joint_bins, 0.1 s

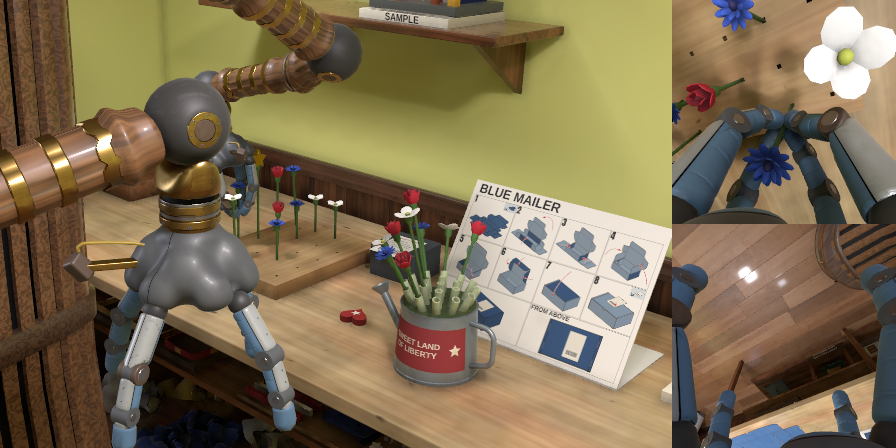R joints 66 61 -97 130 63 -103 -27, 497 -232 327, 0 0 -100, 0 100 0, 195, tips 0 -110 179, 109 0 179, 0 109 179, -109 0 179. L joints 70 61 108 90 -54 -85 -68, -144 748 124, 20 6 -98, 21 -98 -2, 8, tips 0 13 179, 14 0 179, 0 -15 179, -13 0 179. Torso joints 581. Camera 1037 -911 816, -46 82 -34, 87 49 2

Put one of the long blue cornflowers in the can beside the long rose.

128 128 128 128 128 128 128 255 128 128 128 128 128 128 128 128 128 128 128 128 128 128 128 128 128 128 128 0 128 127 128 127 128 128 128 129 128 130 128 128 128
